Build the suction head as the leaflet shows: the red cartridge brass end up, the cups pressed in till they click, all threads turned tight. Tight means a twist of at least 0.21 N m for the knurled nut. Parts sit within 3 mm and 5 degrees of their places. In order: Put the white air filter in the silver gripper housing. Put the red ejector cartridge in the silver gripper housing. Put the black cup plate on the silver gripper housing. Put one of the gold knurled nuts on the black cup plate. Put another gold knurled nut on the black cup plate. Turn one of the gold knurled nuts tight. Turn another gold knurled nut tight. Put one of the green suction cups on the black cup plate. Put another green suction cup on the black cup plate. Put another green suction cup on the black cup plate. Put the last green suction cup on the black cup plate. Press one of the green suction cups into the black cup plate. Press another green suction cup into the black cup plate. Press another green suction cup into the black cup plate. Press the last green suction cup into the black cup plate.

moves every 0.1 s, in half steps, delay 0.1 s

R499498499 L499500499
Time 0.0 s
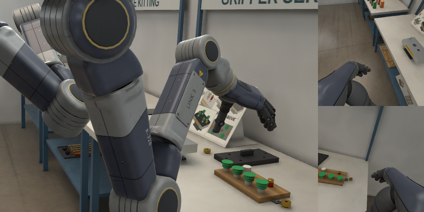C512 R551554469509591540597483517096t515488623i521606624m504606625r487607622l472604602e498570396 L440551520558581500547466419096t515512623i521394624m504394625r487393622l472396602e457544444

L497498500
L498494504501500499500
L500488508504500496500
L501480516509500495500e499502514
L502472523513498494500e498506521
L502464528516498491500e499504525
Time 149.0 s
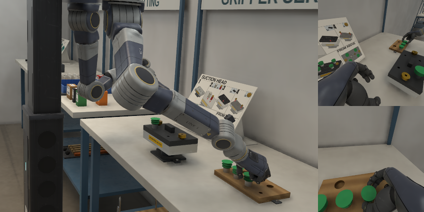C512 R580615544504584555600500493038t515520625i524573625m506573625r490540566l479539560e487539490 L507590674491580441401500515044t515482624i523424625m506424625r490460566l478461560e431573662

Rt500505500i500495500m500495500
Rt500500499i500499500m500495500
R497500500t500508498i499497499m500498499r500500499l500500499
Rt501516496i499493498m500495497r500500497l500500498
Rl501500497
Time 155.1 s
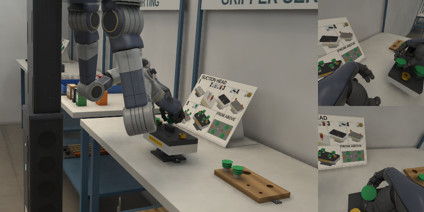C512 R518593633503586550600500493028t516524624i523569625m506567625r490543556l478542551e490570532 L506590674491580440401500515044t515482624i523424625m506424625r490460566l478461560e431573662

hold
Rt501514497i499493498m500494498
Rt500504499i500498499m500498499
Rt500499500i500501500m500501500
Rt500498500i500502500m500502500
Rt500497500i500503500m500503500
Rt500496500i500505500m500505500
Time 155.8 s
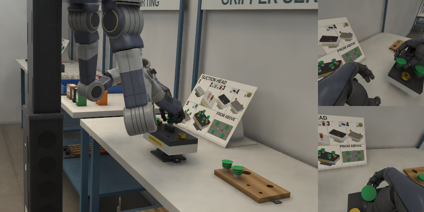C512 R518593633503586550600500493032t515522624i524570625m506569625r490543556l478542551e490570532 L506590674491580440401500515044t515482624i523424625m506424625r490460566l478461560e431573662

Rt500493500i500507500m500509500r500500503l500499501
Ri500506500r500499504l501498505
Rt500497500r500497507l500498504
Rr500499504l500499503
Rl501498503
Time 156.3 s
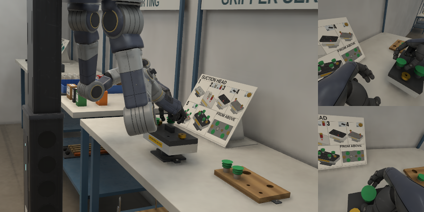C512 R518593633503586550600500493048t515515624i524578625m506578625r490542560l478540555e490570532 L506590674491580440401500515044t515482624i523424625m506424625r490460566l478461560e431573662

Rr500500502l501499503
R499498499r500500502
Rr500500502
R499492499t500498500i500501500m500502500r500500502l500500501
R499478499r500499501
R499462496i500501500m500501500r500499501l500501501e480508513
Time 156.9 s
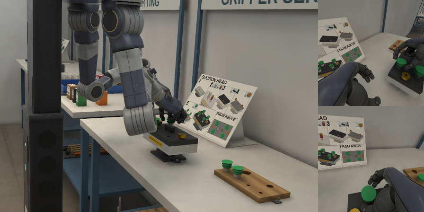C512 R518593633503586550600500493049t515515624i524579625m506579625r490542565l479538558e490570532 L506590674491580440401500515044t515482624i523424625m506424625r490460566l478461560e431573662

R508442485500498500500
R521430467500494500500
R538438446500492500500
R551452426500492500500
R559468416501492499500e527454408
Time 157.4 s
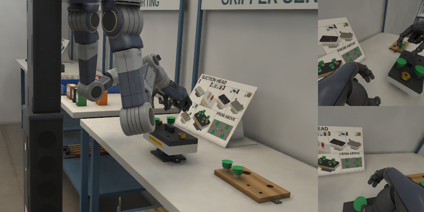C512 R523578626501586550600500497051t515513624i524580625m506580625r490541566l478539559e489569530 L506590674491580440401501515044t515482624i523424625m506424625r490460566l478461560e431573662

R559480413501492499500e510442396
R558490412501490501500e496430392
R559498413501488501500
R561506412500490500500 L497500500
R559512413500490500500
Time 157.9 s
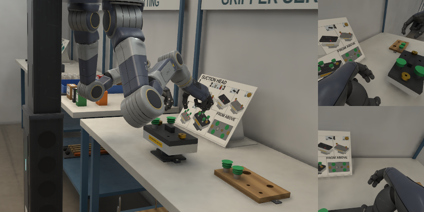C512 R540573602496586551600500507051t515513624i524580625m506580625r490541566l478539559e491552502 L506590674491580440401500515044t515482624i523424625m506424625r490460566l478461560e431573662

R560518415503490500500
R559522416503490500500
R556526416503488500500e512398454
R556532419503488500500
R554536423500492500500e526430484
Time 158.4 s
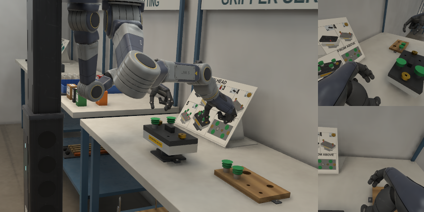C512 R557579578491585551599500517051t515513624i524580625m506580625r490541566l478539559e489527484 L506590674491580440401500515044t515482624i523424625m506424625r490460566l478461560e431573662

R551542429500494500500e513478496
R547552433501492499500e497534508
R542562437501492499500e486572521
R530566453501492499500e490576528
R520568471e499564528
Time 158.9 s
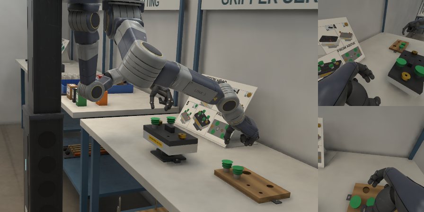C512 R572593558487585551597500524051t515513624i524580625m506580625r490541566l478539559e490526484 L507590674491580441401500515044t515482624i523424625m506424625r490460566l478461560e431573662

R509554486499496499500
R502536496
R499518499
R497506500500500500500
hold
